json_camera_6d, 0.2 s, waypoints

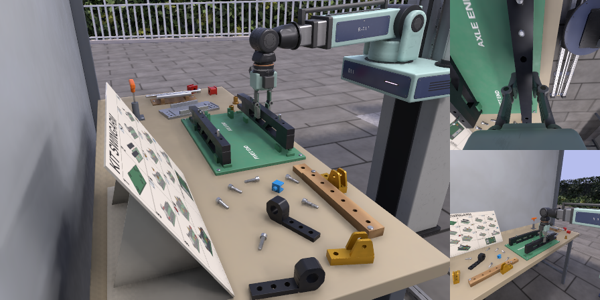R 123 -123 1098, 3 91 42, 95 -15 28, 24. Base. Camera 1237, -3 -90 -43
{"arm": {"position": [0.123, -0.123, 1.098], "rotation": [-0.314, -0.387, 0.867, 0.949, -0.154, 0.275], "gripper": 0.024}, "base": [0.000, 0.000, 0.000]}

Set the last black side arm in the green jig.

{"arm": {"position": [0.124, -0.117, 1.102], "rotation": [-0.314, -0.378, 0.871, 0.949, -0.150, 0.277], "gripper": 0.000}, "base": [0.000, 0.000, 0.000]}
